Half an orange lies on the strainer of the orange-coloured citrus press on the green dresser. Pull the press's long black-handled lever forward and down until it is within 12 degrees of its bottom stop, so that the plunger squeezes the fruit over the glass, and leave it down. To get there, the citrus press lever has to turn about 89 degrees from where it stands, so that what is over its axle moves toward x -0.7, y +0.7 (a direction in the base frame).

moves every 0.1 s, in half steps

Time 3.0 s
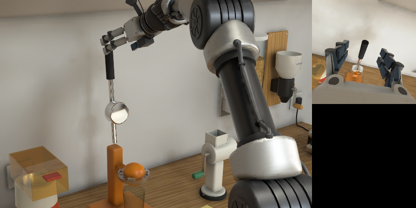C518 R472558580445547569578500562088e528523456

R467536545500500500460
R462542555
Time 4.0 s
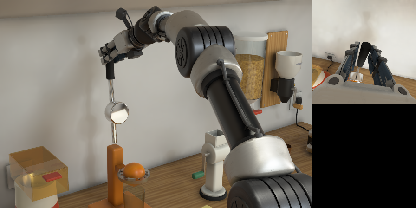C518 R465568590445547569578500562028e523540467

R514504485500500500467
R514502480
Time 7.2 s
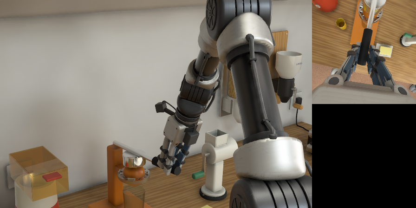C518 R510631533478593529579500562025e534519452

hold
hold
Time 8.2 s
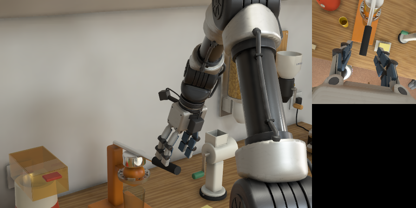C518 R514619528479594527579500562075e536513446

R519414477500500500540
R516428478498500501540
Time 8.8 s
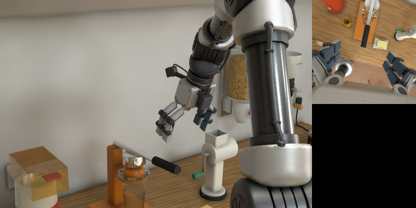C518 R517604524479594527579500562119e539506435

hold
hold
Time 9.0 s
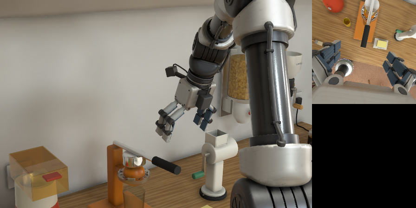C518 R517604524479594527579500562119e539506435

hold
hold
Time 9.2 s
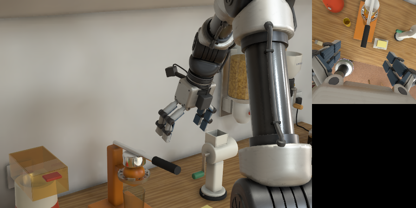C518 R517604524479594527579500562119e539506435

hold
hold
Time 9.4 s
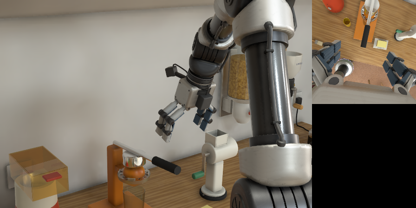C518 R517604524479594527579500562119e539506435

hold
hold
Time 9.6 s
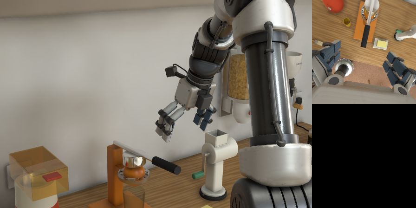C518 R517604524479594527579500562119e539506435

hold
hold
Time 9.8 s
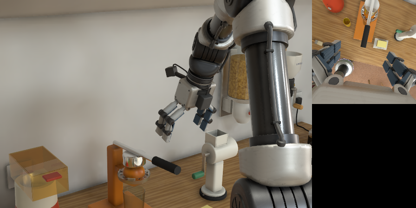C518 R517604524479594527579500562119e539506435

hold
hold
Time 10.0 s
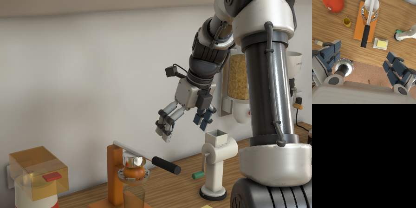C518 R517604524479594527579500562119e539506435

hold
hold
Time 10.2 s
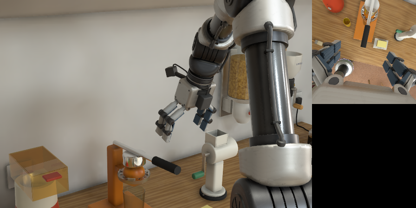C518 R517604524479594527579500562119e539506435

done
